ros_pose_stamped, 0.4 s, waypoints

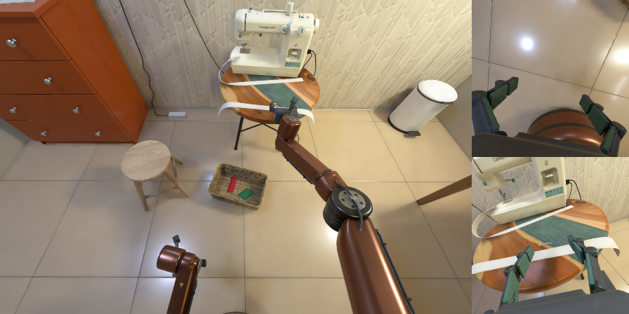R 1146 -232 608, 91 -9 -40, -10 -99 0, 85. L 459 221 281, 0 0 -100, 0 -100 0, 138. Camera 402 0 1276, 54 0 -84, 0 -100 0
right_pose: {position: {x: 1.1459, y: -0.2315, z: 0.6084}, orientation: {x: 0.836, y: -0.042, z: 0.547, w: 0.028}}
right_gripper: {position: 0.0847}
left_pose: {position: {x: 0.4594, y: 0.2212, z: 0.2806}, orientation: {x: 1.000, y: 0.000, z: -0.001, w: 0.000}}
left_gripper: {position: 0.1380}

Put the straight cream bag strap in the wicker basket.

right_pose: {position: {x: 1.1587, y: -0.2414, z: 0.5804}, orientation: {x: 0.837, y: -0.054, z: 0.543, w: 0.035}}
right_gripper: {position: 0.0817}
left_pose: {position: {x: 0.4595, y: 0.2211, z: 0.2809}, orientation: {x: 1.000, y: 0.000, z: -0.001, w: 0.000}}
